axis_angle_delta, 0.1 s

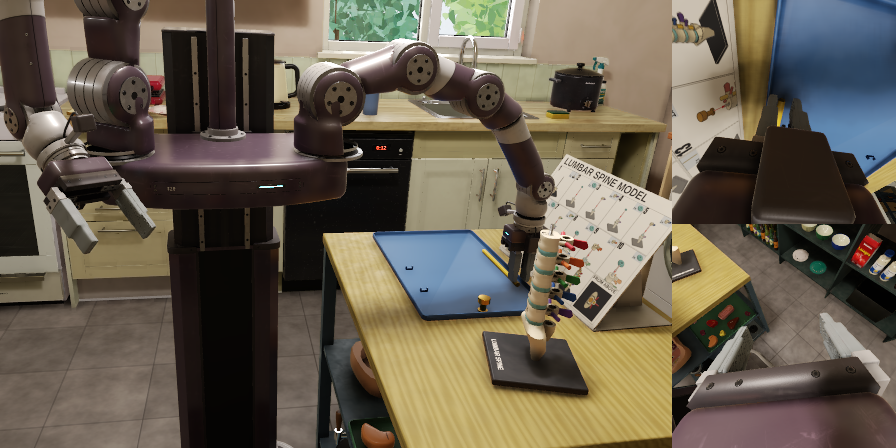R 298 -163 303, 58 53 -62, 74 -65 13, 94. L 5 676 36, 0 0 -100, -5 -100 0, 20. Base. Camera 1101 -48 627, -90 23 -36, 22 97 4

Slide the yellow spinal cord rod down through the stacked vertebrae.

left position: 0.1 0.0 -1.0; rotation: 0.73 -0.52 -0.44 0.1
base: 0.0 0.0 0.0
